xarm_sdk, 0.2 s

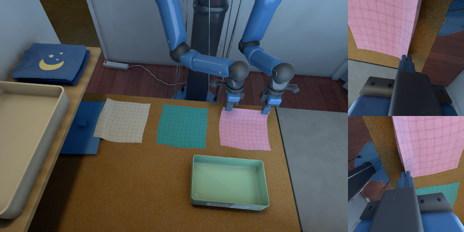R 353 117 50, 5 5 -100, 100 -2 5, 3. L 355 283 51, 10 3 -99, -99 2 -10, 3. Base. Camera 968 -92 862, -55 -4 -83, -9 100 2
right.set_servo_cartesian([353.1, 117.4, 50.1, 177.1, -2.7, 88.9])
right.set_gripper_position(24)
left.set_servo_cartesian([355.5, 283.4, 50.8, -174.3, 2.0, -91.2])
left.set_gripper_position(24)
base.move(0.0, 0.0, 0.0)

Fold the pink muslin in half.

right.set_servo_cartesian([387.9, 114.9, 75.9, 175.0, -3.7, 89.0])
right.set_gripper_position(1)
left.set_servo_cartesian([389.6, 282.2, 76.9, -169.9, 2.8, -90.7])
left.set_gripper_position(0)
